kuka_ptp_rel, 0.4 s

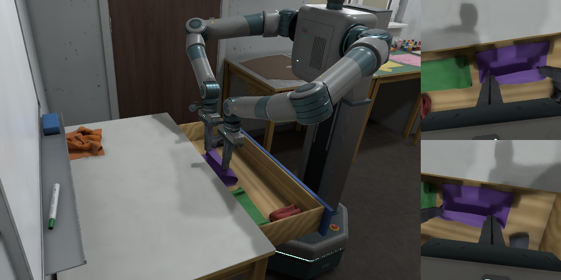R joints 84 26 -121 106 -110 51 87, 539 -87 723, 6 15 -99, 0 -99 -15, 2. L joints 78 25 -110 105 69 -67 86, 538 76 734, 6 -3 -100, -1 -100 3, 2. Torso joints 701. Base. Camera 1106 1020 1469, -40 -77 -49, -90 44 5

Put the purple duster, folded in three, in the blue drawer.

R: PTP_REL {A1 -1.63, A2 -1.64, A3 -0.29, A4 -3.68, A5 -4.29, A6 -0.17, A7 1.19}
R: GRIP(2.0)
L: PTP_REL {A1 -2.10, A2 -0.06, A3 -0.14, A4 -3.49, A5 -4.60, A6 3.30, A7 -0.70}
L: GRIP(1.1)
